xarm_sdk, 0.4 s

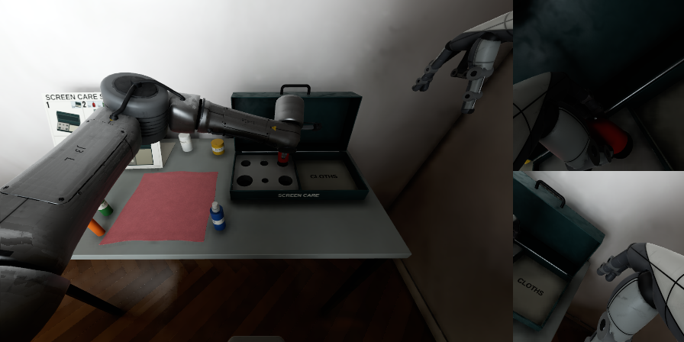R 538 -390 377, 0 0 -100, 100 0 0, 104, tips 9 -10 133, 26 112 135, 7 113 135, -11 43 71. L 720 -104 98, 0 0 -100, -100 0 0, 29, tips 15 -26 134, 25 -72 135, 7 -71 135, -11 -47 60. Base. Head 0 42. Camera 139 -3 523, 74 0 -67, 0 -100 0
right.set_servo_cartesian([538.5, -390.5, 377.0, -179.9, -0.1, 90.0])
right.set_gripper_position(850)
right.move_thumb(8.8, -10.1, 133.0)
right.move_index(25.8, 112.2, 134.9)
right.move_middle(6.5, 112.7, 135.3)
right.move_ring(-11.1, 43.4, 71.3)
left.set_servo_cartesian([719.7, -104.3, 98.0, -179.9, 0.2, -89.8])
left.set_gripper_position(236)
left.move_thumb(14.6, -26.4, 133.8)
left.move_index(25.4, -72.3, 134.8)
left.move_middle(7.0, -70.5, 135.2)
left.move_ring(-11.2, -46.5, 59.9)
base.move(0.0, 0.0, 0.0)
head.move(0.0, 42.0)

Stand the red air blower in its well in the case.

right.set_servo_cartesian([538.6, -390.5, 377.0, -179.9, -0.1, 90.0])
right.move_thumb(8.8, -9.9, 133.1)
right.move_index(25.9, 112.3, 134.9)
right.move_ring(-11.2, 43.2, 71.9)
left.set_servo_cartesian([719.0, -105.4, 88.1, -179.9, 0.1, -89.8])
left.set_gripper_position(114)
left.move_thumb(12.7, -38.5, 131.0)
left.move_index(24.4, -68.0, 133.7)
left.move_middle(6.6, -64.1, 132.9)
left.move_ring(-11.2, -46.5, 60.2)
base.move(-0.1, -0.1, 0.0)
head.move(0.0, 41.8)
